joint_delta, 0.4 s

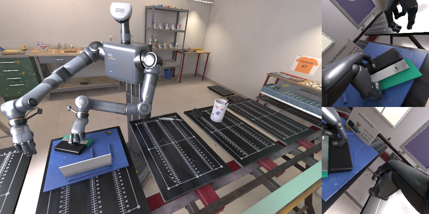R joints 51 32 -46 65 77 -56 -34, 689 -114 42, 0 -1 -100, 50 86 -1, 22, tips 17 27 124, 25 66 124, 6 66 125, -13 40 67. L joints 24 11 -54 94 -11 -95 84, 523 7 25, 0 0 -100, -89 -45 1, 22, tips 17 -19 108, 26 -73 109, 6 -43 72, -13 -40 64. Torso joints 767. Base. Camera 919 651 648, -80 -33 -50, -42 90 8

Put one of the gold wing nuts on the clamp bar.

R500500500500500500500499t500499500i500500500m500500500r500500500 L501500501502500498499501t500500500i500500500m500500502r500500503 B500500500
